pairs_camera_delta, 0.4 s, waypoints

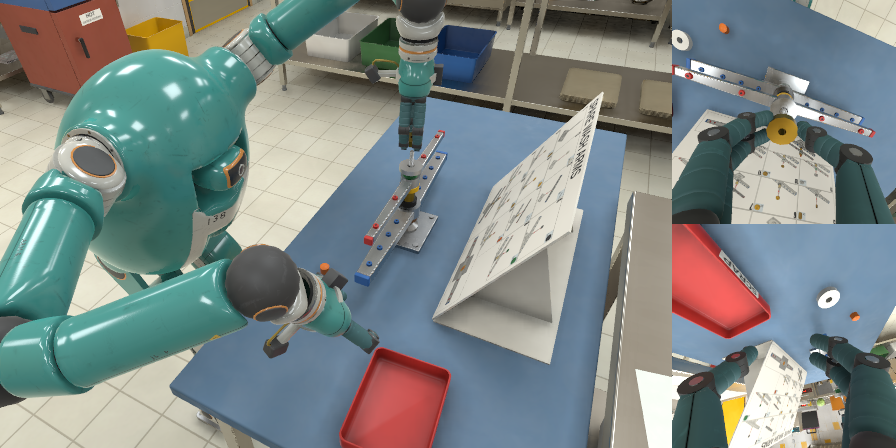R 22 132 661, 40 32 86, -65 -56 51, 57, tips 0 -38 145, 12 36 146, -12 36 146. L 136 -157 845, 5 75 66, 20 -65 73, 24, tips 0 21 145, 12 -19 146, -12 -21 146. Base. Camera 663, -4 -75 -66

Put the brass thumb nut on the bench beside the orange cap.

R: position x=+0 y=+0 z=+0 grip=+1 thumb thumb_x=+0 thumb_y=+0 thumb_z=+0 index index_x=+0 index_y=+0 index_z=+0 middle middle_x=+0 middle_y=+0 middle_z=+0 | L: position x=-46 y=+3 z=-15 rotation rx=+0.7 ry=+15.8 rz=+13.7 grip=-15 thumb thumb_x=+0 thumb_y=-11 thumb_z=-4 index index_x=+0 index_y=+7 index_z=-2 middle middle_x=+0 middle_y=+10 middle_z=-3
